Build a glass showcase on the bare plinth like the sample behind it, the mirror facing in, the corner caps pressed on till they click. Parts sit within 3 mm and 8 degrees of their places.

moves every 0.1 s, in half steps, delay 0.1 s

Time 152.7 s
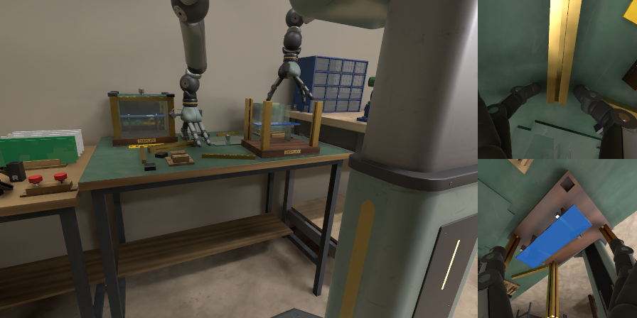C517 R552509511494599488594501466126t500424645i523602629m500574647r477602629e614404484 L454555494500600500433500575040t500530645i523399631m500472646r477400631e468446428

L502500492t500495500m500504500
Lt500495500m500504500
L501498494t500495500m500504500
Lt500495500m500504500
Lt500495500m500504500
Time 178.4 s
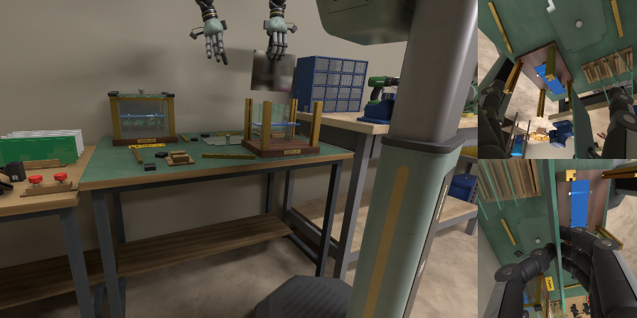C517 R538465520499600492537493407000t500492644i523507646m500507646r477507646e611376528 L485472507530595498515498599126t500576645i523398629m500426647r477401632e476382432

R500500445496500500500e491502500
R500504471e490506502
R501506489t500530481m500482491r500482491e492506503
R501504498e495506502
R501502498e495504502
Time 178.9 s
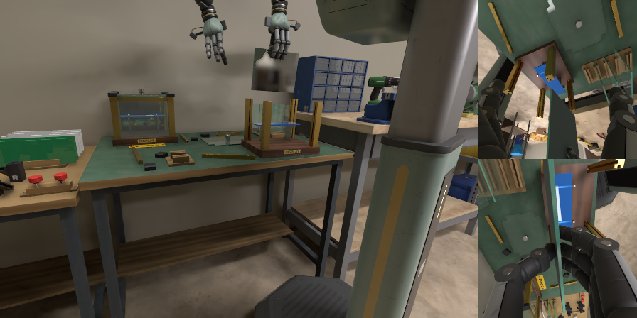C517 R538466510500599489536490407000t500492644i523507646m500507646r477507646e611376528 L484472507530595498515498599126t500576645i523398629m500426647r477401632e476382432

Re496502500
hold
hold
hold
R501498498
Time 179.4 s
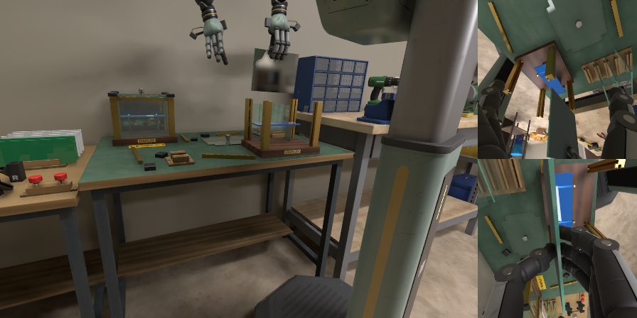C517 R538467510499599489536490407000t500492644i523507646m500507646r477507646e611376528 L484472507530595498515498599126t500576645i523398629m500426647r477401632e476382432

hold
R498498499
R498498499
hold
hold
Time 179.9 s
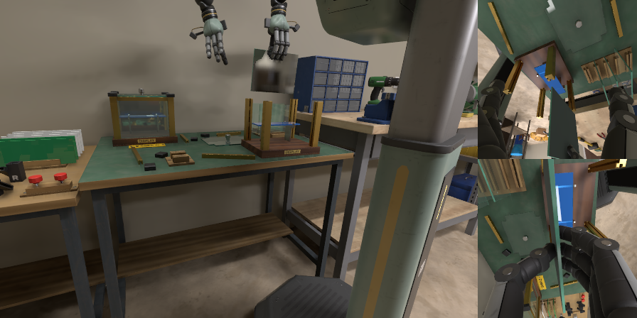C517 R538467510499599489536490407000t500492644i523507646m500507646r477507646e610376528 L484472507530595498515498599126t500576645i523398629m500426647r477401632e476382432

R501504498498502499500
R500510496
R498512495497502501500
R498512495
R500508496497500501500
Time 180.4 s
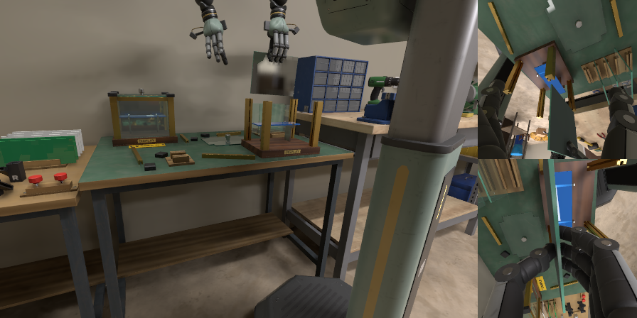C517 R538470510499599487535488407000t500492644i523507646m500507646r477507646e610378529 L484472507530595498515498599126t500576645i523398629m500426647r477401632e476382432

R500504496
R502506496
R505510498
R507512499
R504512500
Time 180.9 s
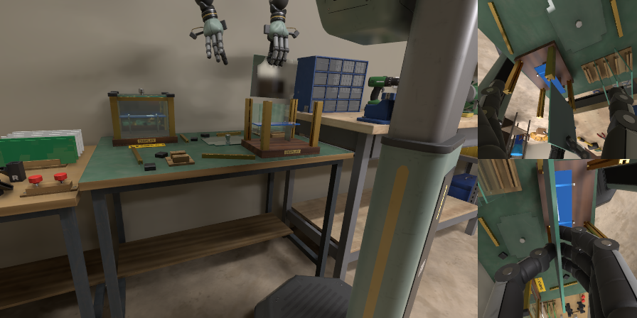C517 R538473510499599486535487407000t500492644i523507646m500507646r477507646e610380530 L484472507530595498515498599126t500576645i523398629m500426647r477401632e476382432

R499510497501500498500
R495508496502500496500
R496504494
hold
hold
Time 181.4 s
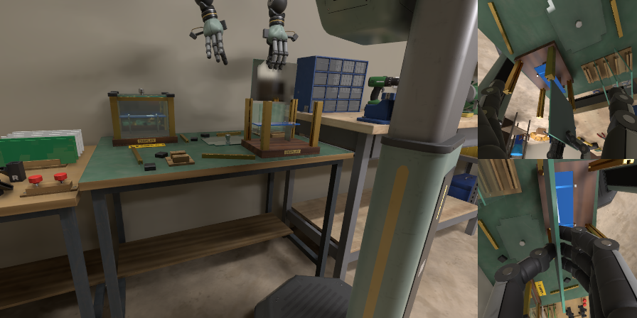C517 R537476510501599487535487407000t500492644i523507646m500507646r477507646e607382531 L484472507530595498515498599126t500576645i523398629m500426647r477401632e476382432

hold
hold
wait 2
R499494497
hold
hold
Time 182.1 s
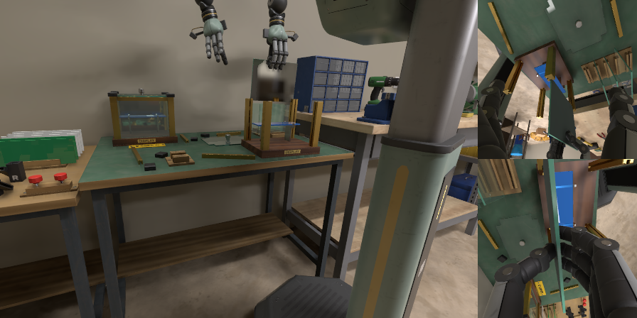C517 R537476510501599487535487407000t500492644i523507646m500507646r477507646e607381531 L484472507530595498515498599126t500576645i523398629m500426647r477401632e476382432

hold
R498516495502500496500
R494538493503500495500
R494558495503500495500e463526504
R496572498e469538510
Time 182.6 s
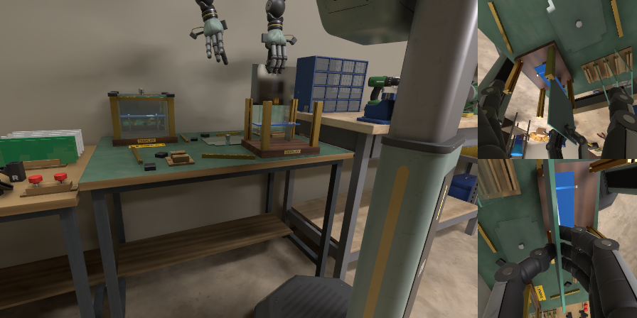C517 R537482509503599488534488407000t500492644i523507646m500507646r477507646e604383531 L485472507530595498515498599126t500576645i523398629m500426647r477401632e476382432

R499580497t500529481i500483491m500481490r500481490e474544512
R502580496e475546510
R501578498e475550510
R501578498e476550509
R499568497e480542506
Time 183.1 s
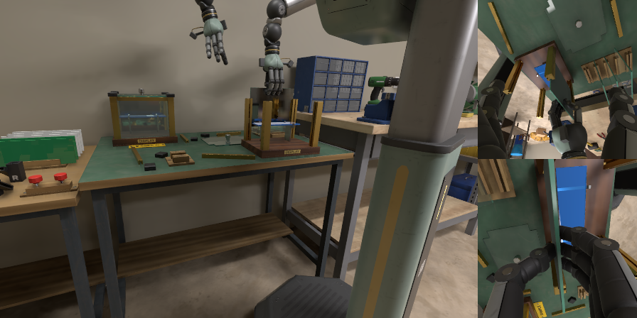C517 R536503509504599488534487407000t500492644i523507646m500507646r477507646e596395534 L484472507530595498515498599126t500576645i523398629m500426647r477401632e476382432

R500554496e481534502
R499538497
R501526498
R501510498
hold
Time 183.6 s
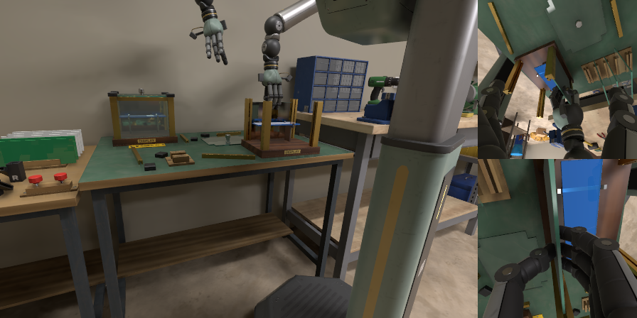C517 R536517509504599488534488407000t500492644i523507646m500507646r477507646e592404534 L485472507530595498515498599126t500576645i523398629m500426647r477401632e476382432

hold
hold
Rt500516492i500491496m500490496r500490496 L503488495500512500500
Rt500499500i500499500m500499500r500499500 L507474490500526500500
Ri500501500m500501500r500501500 L507464490499534502500
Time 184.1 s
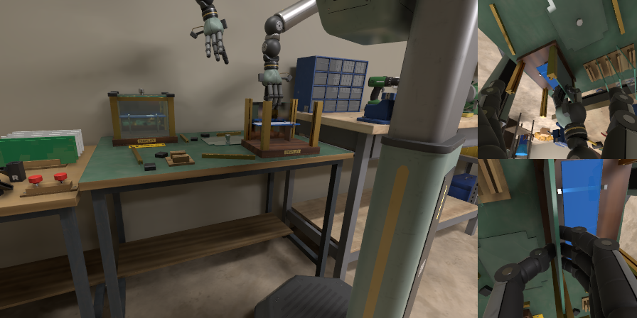C517 R536517510504599489534488407000t500491644i523507646m500507646r477507646e593404534 L485471507530595496521498598126t500576645i523398629m500426647r477401632e477381432

L506462487500536500500
R499498497t500500499i500501500m500501500r500501500 L505466489500532500500
Ri500501500m500501500r500501500 L502474492500526500500
Rt500495500i500505500m500505500r500505500 L501486494500514500500
R500494496t500492501i500508500m500509500r500509500
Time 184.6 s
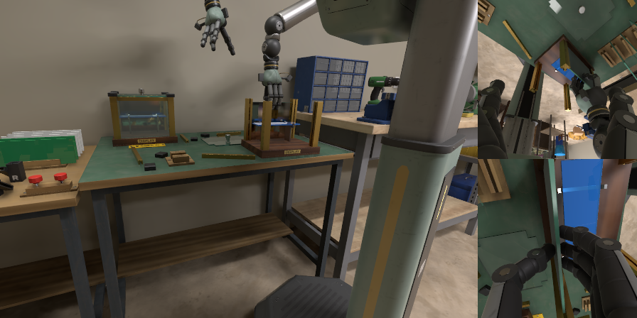C517 R536517509504599488534488407003t500489644i523509646m500509647r477509646e592404534 L486462505527596488548498588126t500576645i523398629m500426647r477401632e486374435

R502468496t500492501m500507500r500507500
R505440503t500496501
R507432523503500499500
R505442545
R507466574504498502500e521476499
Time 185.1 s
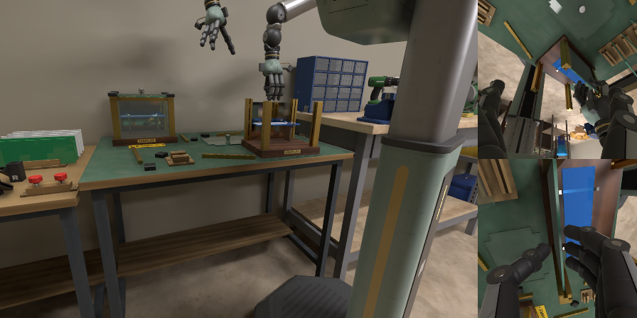C517 R536506513504599489534489407017t500482645i523517646m500517647r477517646e596398534 L486462505527596487548498588126t500576645i523398629m500426647r477401632e487374435

R508490595505496503500e519492502
R507500603505496503500e517518510
R507504601e511522510
R508506599505498503500e505526509
R508506599508496502500e501528507
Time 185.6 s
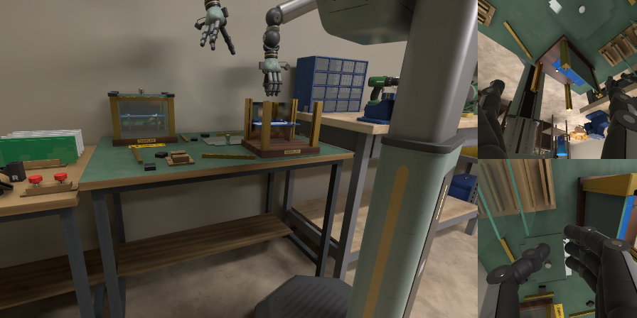C517 R538504540502600493537492407017t500482645i523517646m500517647r477517646e602397536 L486462505527595487548498588126t500576645i523398629m500426647r477401632e487374435

R508506599506496501500e489526504
R507506601505498503500
R506508600507498503500e479528501
R506510594e471534500
R506516571506498501500e468534498
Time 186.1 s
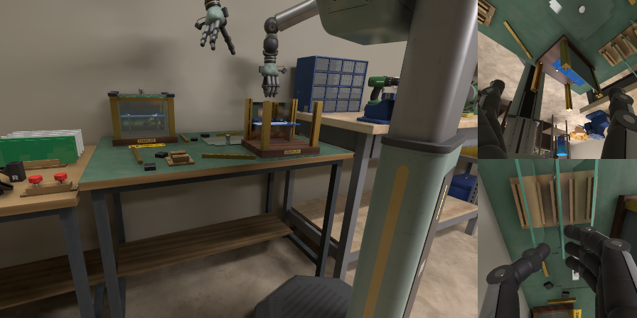C517 R540506568501600498539498408017t500482645i523517646m500517647r477517646e601404537 L486462505527596487548498588126t500576645i523398629m500426647r477401632e487374435

R503518546e477530498
R500512518
hold
hold
hold
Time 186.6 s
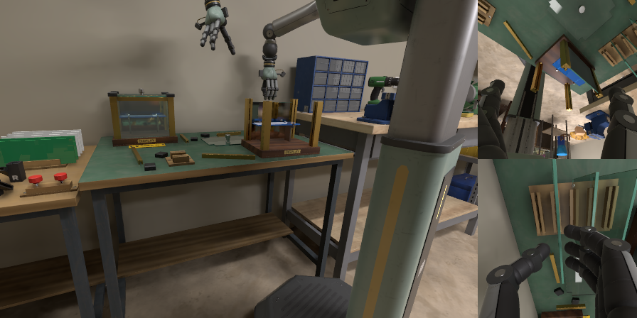C517 R541510577501600500540500408017t500482645i523517646m500517647r477517646e598409537 L486462505527596487548498588126t500576645i523398629m500426647r477401632e487374435

hold
hold
R502514496
R504530495499500502500
R504538495
R504536497 L502498496
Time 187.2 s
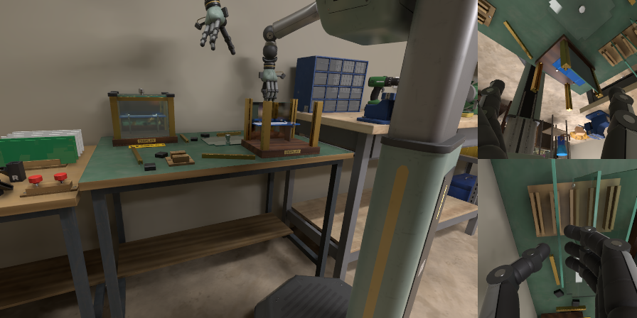C517 R541513577500600500540500408017t500482645i523517646m500517647r477517646e598411537 L486462505527595487548498588126t500576645i523398629m500426647r477401632e487374435

R502534496
R500530496
R500518496
hold
hold
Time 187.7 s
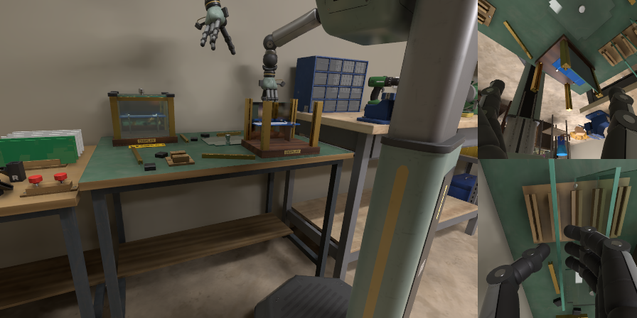C517 R541522577500600500540500408017t500482645i523517646m500517647r477517646e597417537 L486462505527596487548498588126t500576645i523398629m500426647r477401632e487374435

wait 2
R500498496t500502500i500499500m500499500r500499500
R500500496t500505500i500495500m500495500r500495500
hold
Rt500505500i500495500m500495500r500495500
Rt500505500i500495500m500495500r500495500
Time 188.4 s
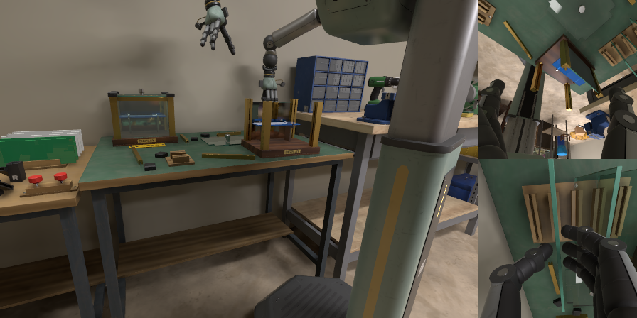C517 R541522577500600500540500408010t500486645i523513647m500513647r477513647e597417537 L486462505527596487548498588126t500576645i523398629m500426647r477401632e487374435

Rt500505500i500495500m500495500r500495500
Rt500505500i500495500m500495500r500495500
Rt500505500i500495500m500495500r500495500
Rt500506498i500497499m500497499r500497499
Rt500519489i500491495m500490495r500491495
R502494496t500530479i500484491m500484491r500484491
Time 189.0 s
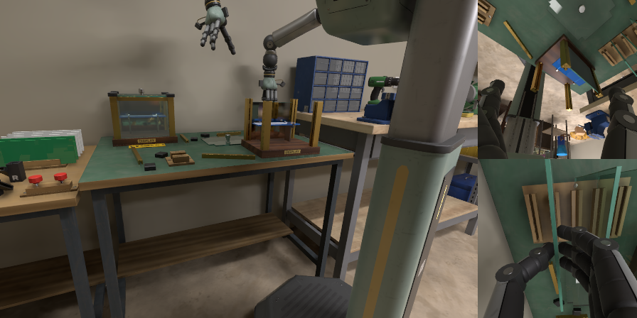C517 R541522577500600500540500408001t500490646i523508647m500508647r477508647e597417537 L486462505527596487548498588126t500576645i523398629m500426647r477400632e487374435

R501472498t500533476i500482490m500482490r500482490
R501444498t500532478i500482491m500481491r500482491
R500422496
R500408496
R500398496m500481490
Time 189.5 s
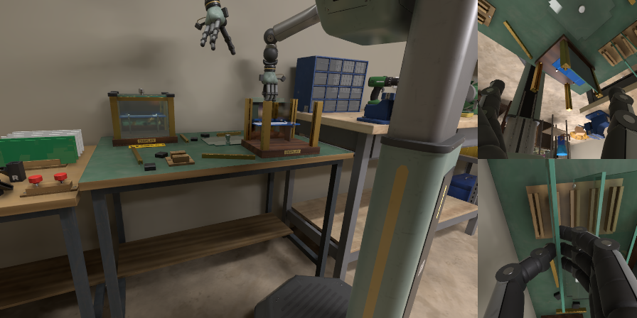C517 R541513577500600500540500408000t500492644i523507646m500507646r477507646e599411538 L486462505527595487548498588126t500576645i523398629m500426647r477400632e487373435

R500394496
R502394487
R501398474
R505416447499502497500e513444486
R506434421e518440484
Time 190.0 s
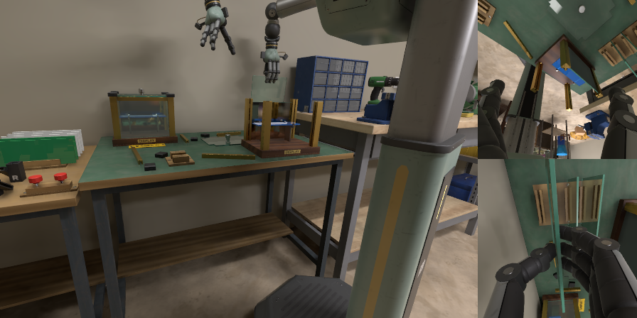C517 R541486575499600500540500408000t500492644i523507646m500507646r477507646e603396536 L486462505527595487548498588126t500576645i523398629m500426647r477400632e487374435

R508456404499502497500e524452487
R509474398497502496500e520468490
R507482397e515468487
R508482395497502496500e510472487
R508482395497502496500e508482493
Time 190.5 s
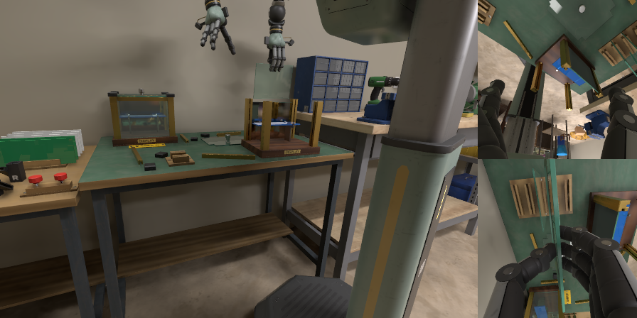C517 R543475551501600499539498408000t500492644i523507646m500507646r477507646e612383532 L486462505527595487548498588126t500576645i523398629m500426647r477400632e487374435

R508482395496500498500e503484493
R508482395496500498500e497470483
R508482395497502496500e491470482
R506482394497502496500e488480488
R507482393496502498500e485488490
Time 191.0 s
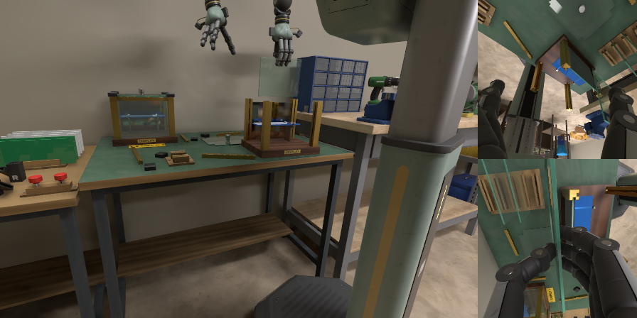C517 R546471523504600497537496407000t500492644i523507646m500507646r477507646e614376529 L486462505527595487548498588126t500576645i523398629m500426647r477400632e487374435

R508482395496502498500e483488490
R507482397497502496500e475488488
R507482397497500496500e469488485
R506482394496500498500e467486485
R507482397496502498500e464486483
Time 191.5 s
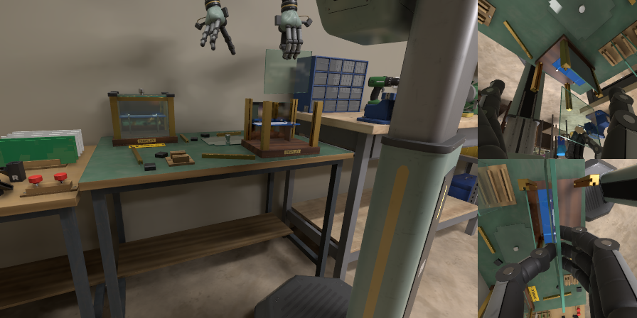C517 R548467494506600495536493407000t500492644i523507646m500507646r477507646e609372525 L486462505527595487548498588126t500576645i523398629m500426647r477400632e487374435

R507486401497502496500e459488483
R506496421
R503504446496500498500t500530480i500481491e470512499
R502504472e480518506
R502504492e491512505
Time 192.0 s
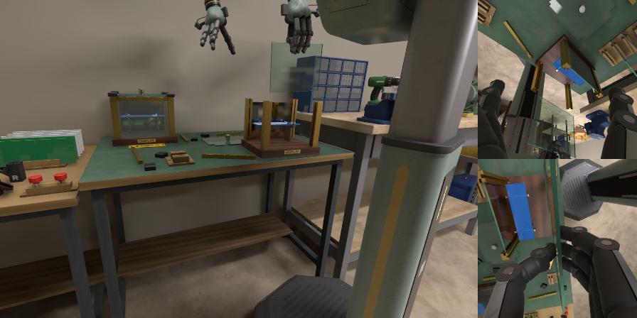C517 R550465471508599493535490407000t500492644i523507646m500507646r477507646e600370522 L486462504527595487548498588126t500576645i523398629m500426647r477400632e487374435

R501504498
R501504498
hold
hold
hold
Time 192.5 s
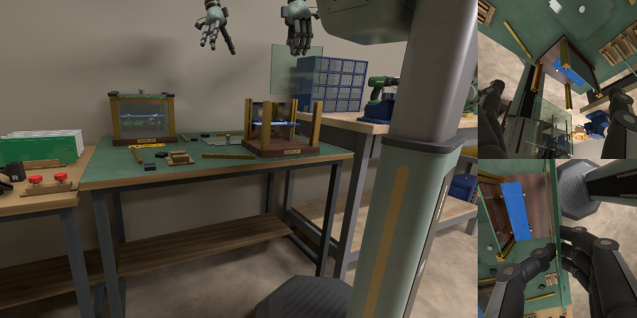C517 R550467471508599492535489407000t500492644i523507646m500507646r477507646e598372522 L486462505527595487548498588126t500576645i523398629m500426647r477400632e487374435

hold
R498504499
R498510499498502499500
R496512498496502498500
R496510498
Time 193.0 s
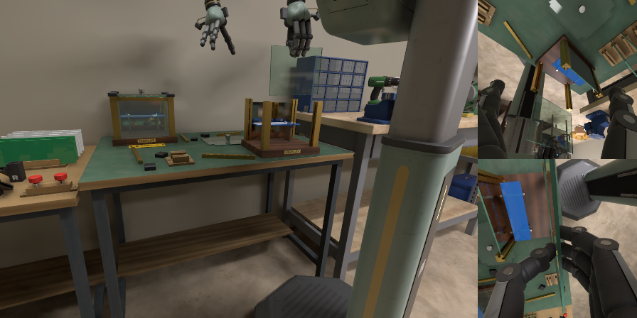C517 R549468471508599491534489407000t500492644i523507646m500507646r477507646e598373523 L486462505527595487548498588126t500576645i523398629m500426647r477400632e487374435

R496506498498500499500
R499504497
R497506496 Lr500496496
R497510496
R495512496
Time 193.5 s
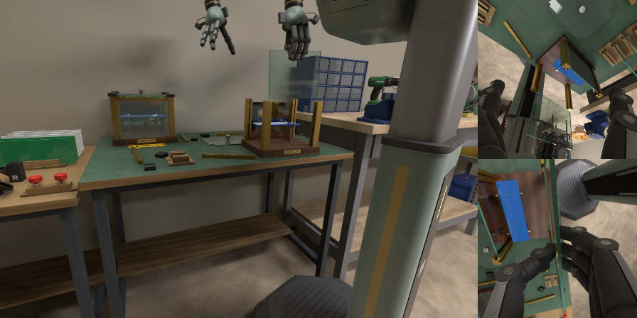C517 R548471471509599489534487407000t500492644i523507646m500507646r477507646e596375524 L486462505527595487548498588126t500576645i523398629m500426647r477400632e487374435

R497512496
R504512497499502502500
R507512499
R507508499499500502500i500480489
hold
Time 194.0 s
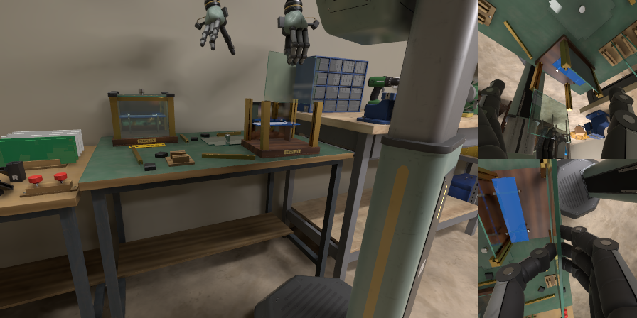C517 R548475471507599488533487407000t500492644i523508647m500507646r477506645e595378525 L486462505527596487548498588126t500576645i523398629m500426647r477400632e487374435

hold
hold
R499488497
R501476498
R502472496
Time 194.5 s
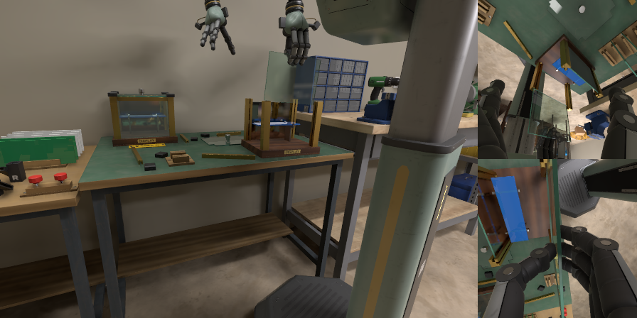C517 R548474471506599488534486407000t500492644i523508647m500507646r477507646e597378526 L486462505527595487548498588126t500576645i523398629m500426647r477400632e487374435

R500472496
R499480497
hold
hold
hold
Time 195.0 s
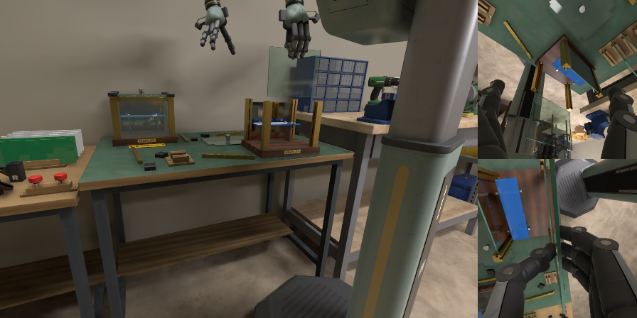C517 R548469471507599488534487407000t500492644i523507646m500507646r477507646e598375525 L486462505527595487548498588126t500576645i523398629m500426647r477400632e487374435

hold
hold
R504500495501500498500
R506504492502500496500
R506504492502498496500
R505504494502498496500e488494492
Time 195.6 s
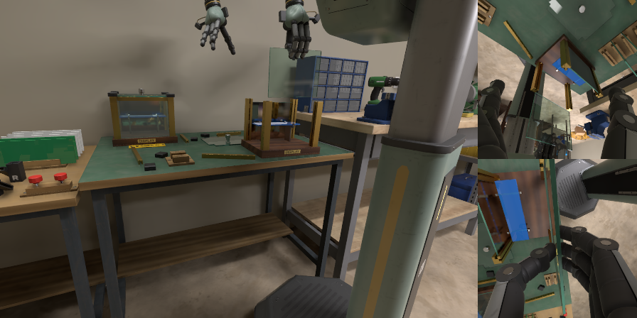C517 R549470470509599489534487407000t500492644i523507646m500507646r477507646e597375524 L486462505527595487548498588126t500576645i523398629m500426647r477400632e487374435

R505502494
R503502495501500498500i500480489m500480489
R500506496
R497510496
R495510496
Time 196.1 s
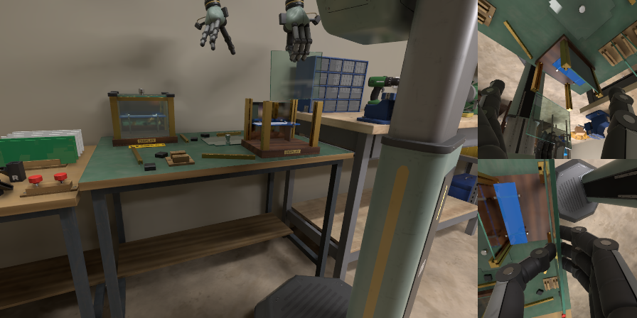C517 R549472469511599490534487407000t500492644i523507646m500507646r477507646e594375523 L486462505527595487548498588126t500576645i523398629m500426647r477400632e487374435

R498510495
R502510496501500503500
R507510499500500504500
R507504499
hold
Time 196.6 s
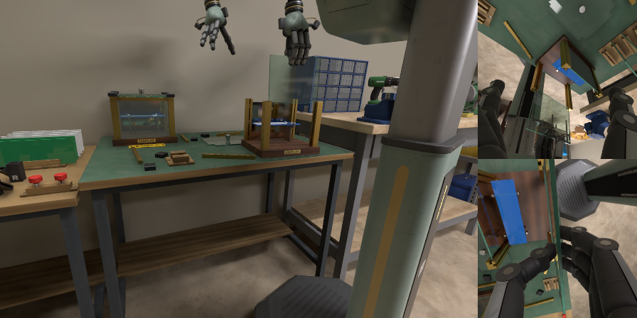C517 R549476469509599490534487407000t500492644i523507646m500507646r477507646e593377524 L486462505527595487548498588126t500576645i523398629m500426647r477400632e487374435

hold
hold
R502516501498500504500
R505538504496500505500
R507560503
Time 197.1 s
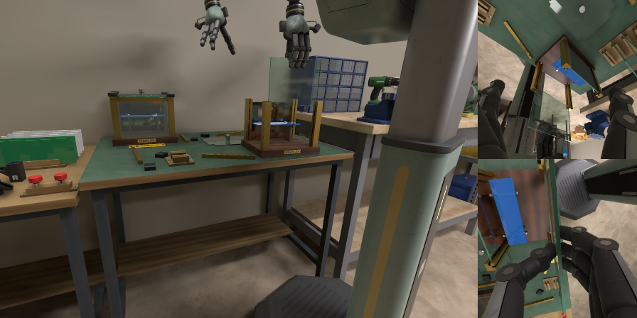C517 R549479470507599489534487407000t500492644i523507646m500507646r477507646e594379525 L486462504527595487548498588126t500576645i523398629m500426647r477400632e487373435

R502572501499500502500
R500580496e465552508
R500580496e468554507
R500580496e469556505
R500576496e471556504
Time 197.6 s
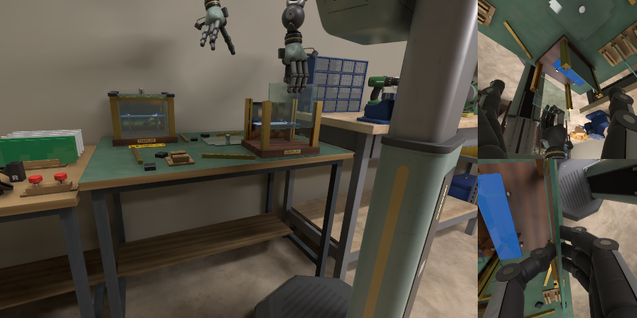C517 R550501470507599487534486407000t500492644i523507646m500507646r477507646e587393529 L486462505527595487548498588126t500576645i523398629m500426647r477400632e487374435

R501568498e477550502
R501552498
R501538498
R501524498t500529481
R502512496
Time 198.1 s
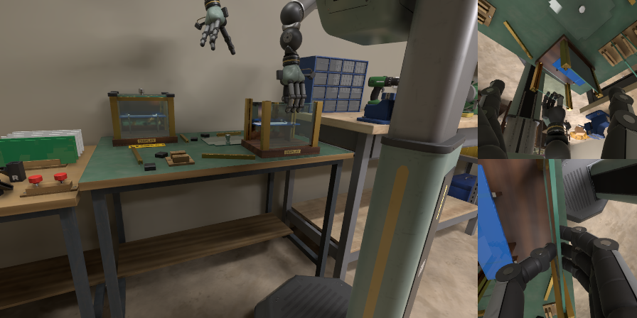C517 R549517470507599488534486407000t500492644i523507646m500507646r477507646e581405529 L486462505527595487548498588126t500576645i523398629m500426647r477400632e487374435

hold
hold
hold
Rt500523487i500484492m500485492r500486494
Rt500508497i500494498m500495498r500495499
R495500497t500499500i500501500m500501500r500501500
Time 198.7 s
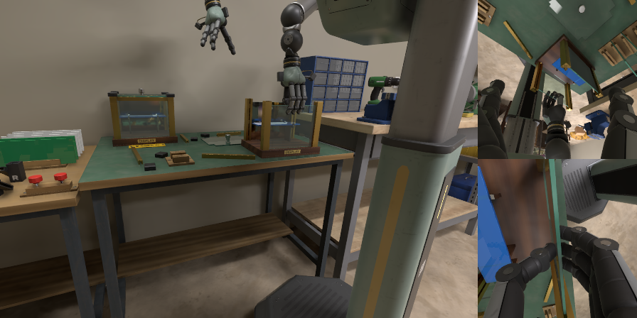C517 R550517470507599488534486407000t500492644i523507646m500507646r477507646e581406529 L486462505527596487548498588126t500576645i523398629m500426647r477400632e487374435

R495498497
Rt500499500
Ri500500499m500500499r500501499
Rt500498499i500503499m500503499r500503499
R502492496t500493500i500508500m500508500r500507500
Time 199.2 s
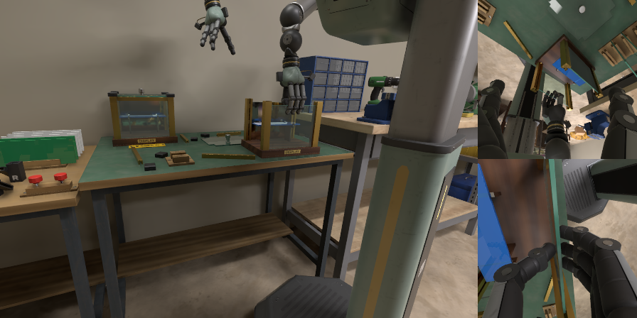C517 R549517470507599488534486407002t500489645i523509646m500509646r477509646e580406529 L486462505527595487548498588126t500576645i523398629m500426647r477400631e487374435

R505468498t500490499i500509500m500509500r500507500
R506442501500502500500t500493501i500506501m500506501r500505501
R505434513502516496500t500497500i500502500m500502500
R503442530504534495500
R502462547505550494500e547472513
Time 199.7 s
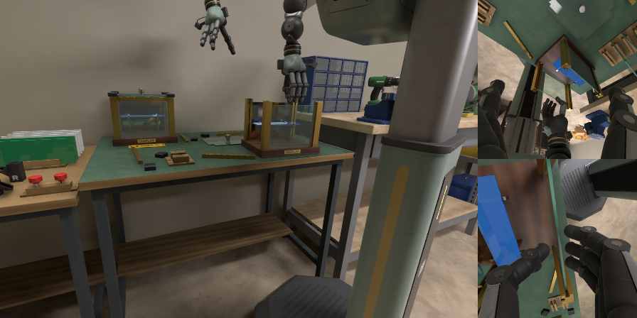C517 R550505472507599488526487404018t500481645i523517647m500517646r477516647e585399530 L486462504527595487548498588126t500576645i523398629m500426647r477400631e487374435

R502484556507562494500e546488515
R501494563507568494500e544498514
R501496563507566494500
R501496563507566494500
R502498561507566494500
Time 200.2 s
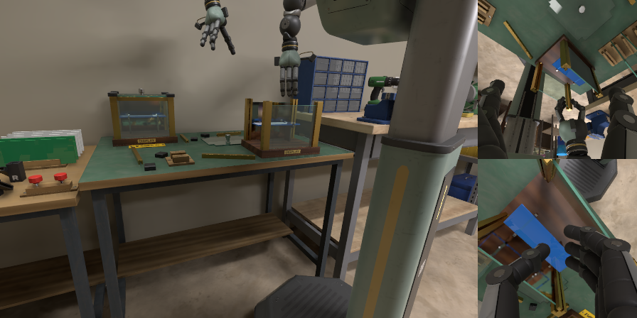C517 R550502489505599490467492406018t500482644i523517646m500517646r477517647e598396534 L486462505527595487548498588126t500576645i523398629m500426647r477400631e487374435

R500498560507568494500
R499498562506568496500
R501500563506568496500e528506507
R501500563506568496500e522502504
R499498562508566497500
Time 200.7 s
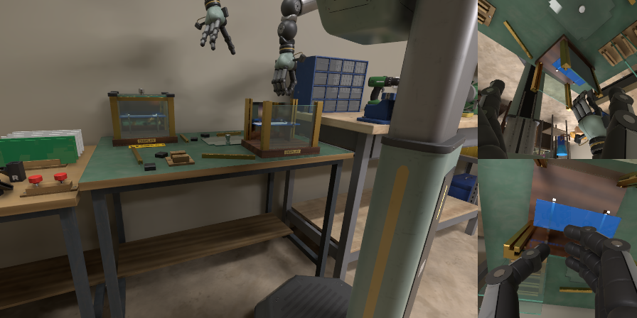C517 R550502507504600492416499446018t500482644i523517646m500517646r477517647e608398537 L486462505527596487548498588126t500576645i523398629m500426647r477400631e487374435

R500498560508566497500
R500498560506568496500
R500498560505568498500
R499498562505568498500
R499498562505568498500e508506502
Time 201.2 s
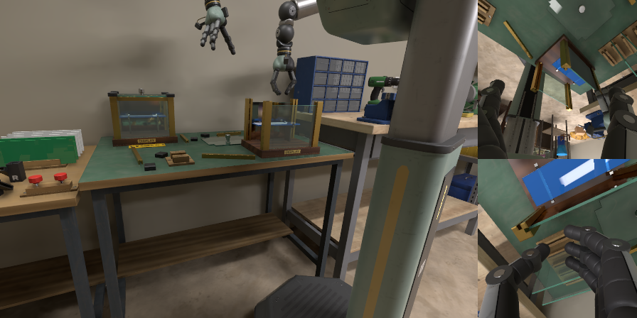C517 R550502525502600495400503507018t500482644i523517646m500517646r477517647e614401539 L486462505527595487548498588126t500576645i523398629m500426647r477400631e487373435

R500500560505566498500e508504502
R499500562507568499500e505510503
R499502562506568501500e503514504
R500504560504566500500e496514503
R500506560504566500500e496514503
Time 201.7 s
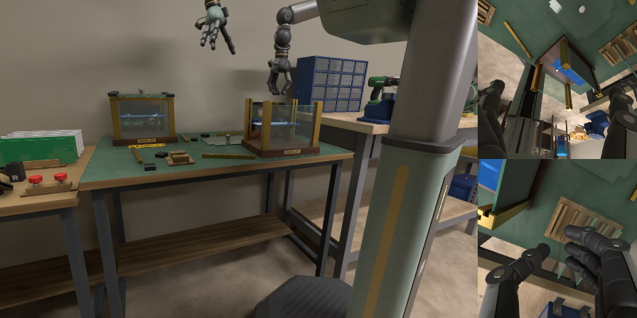C517 R550502543501600498425502566018t500482644i523517646m500517646r477517647e617403540 L486462505527596487548498588126t500576645i523398629m500426647r477400631e487373435

R499512557504566500500
R499528539504546502500
R500538520502524501500
R501526507502510501500
hold
